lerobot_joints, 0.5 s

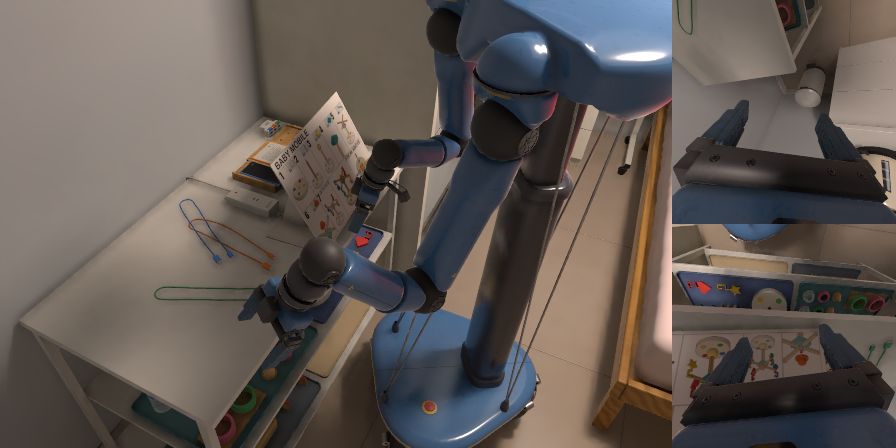R joints -41 -22 137 -15 -104 50, 301 -102 93, 30 -8 -95, 26 97 0, 94. L joints 30 17 123 15 -108 10, 528 408 252, 55 3 -84, -44 86 -25, 94. Torso joints 673. Base. Camera 410 1002 1054, -3 -74 -67, -100 5 -1
{"right_j1.pos": -40.7, "right_j2.pos": -21.9, "right_j3.pos": 136.6, "right_j4.pos": -15.3, "right_j5.pos": -103.8, "right_j6.pos": 50.4, "right_grip.pos": 100, "left_j1.pos": 29.7, "left_j2.pos": 16.9, "left_j3.pos": 122.7, "left_j4.pos": 14.8, "left_j5.pos": -108.4, "left_j6.pos": 9.7, "left_grip.pos": 100, "t1.pos": 673.0, "forward.pos": 0.0, "left.pos": 0.0, "turn_left.pos": 0.0}

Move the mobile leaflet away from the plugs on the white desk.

{"right_j1.pos": -40.6, "right_j2.pos": -21.9, "right_j3.pos": 136.6, "right_j4.pos": -15.3, "right_j5.pos": -103.8, "right_j6.pos": 50.4, "right_grip.pos": 100, "left_j1.pos": 16.7, "left_j2.pos": 12.4, "left_j3.pos": 127.8, "left_j4.pos": 25.7, "left_j5.pos": -108.3, "left_j6.pos": 41.5, "left_grip.pos": 59, "t1.pos": 673.0, "forward.pos": 0.1, "left.pos": 0.1, "turn_left.pos": 0.0}
